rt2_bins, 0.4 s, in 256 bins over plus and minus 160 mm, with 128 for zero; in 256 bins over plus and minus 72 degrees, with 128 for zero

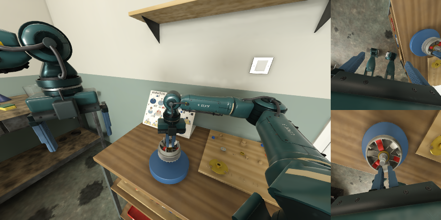R 432 -258 170, 0 2 -100, -45 -89 -2, 13. L 416 24 332, 0 0 -100, 0 -100 0, 110. Base. Head -30 25. Camera 109 -46 517, 79 -45 -42, -50 -87 0

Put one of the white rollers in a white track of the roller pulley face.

0 128 126 119 127 128 134 239 128 128 128 128 128 128 0 128 128 128 128 128
